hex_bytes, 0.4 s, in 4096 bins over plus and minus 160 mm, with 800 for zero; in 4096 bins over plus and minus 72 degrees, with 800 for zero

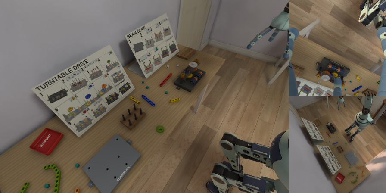R 567 375 601, 0 100 0, -61 0 -79, 142, tips 0 -82 147, 71 41 147, -71 41 147. Base. Camera 1355, -5 76 65, 100 6 0

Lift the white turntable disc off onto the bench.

800800800800800800000800800800800800800800800800D7C6507D9
